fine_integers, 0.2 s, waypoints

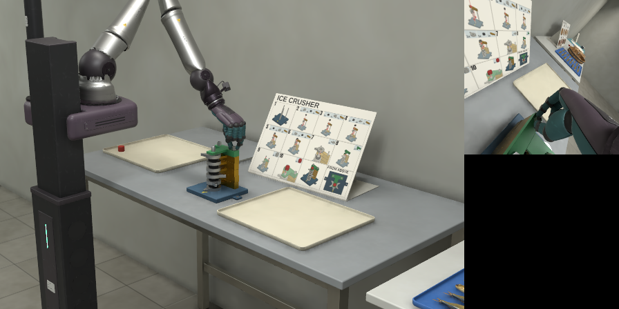R 372 -285 161, 0 0 -100, 22 -97 0, 0, tips 15 36 124, 18 58 125, 7 44 68, -10 40 60, -21 40 54. Base. Camera -1142 -1862 813, 66 69 -30, 72 -69 0
37220,-28503,16057,-31195,-3546,25,0,1526,3608,12395,1839,5779,12487,653,4364,6812,-962,3994,5992,-2086,3969,5412,0,0,0

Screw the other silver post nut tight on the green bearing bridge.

37313,-28509,16052,-31203,-3491,30,0,1830,6017,11388,1988,3504,11465,653,4364,6552,-970,4000,5859,-2055,3973,5290,3,-10,-4
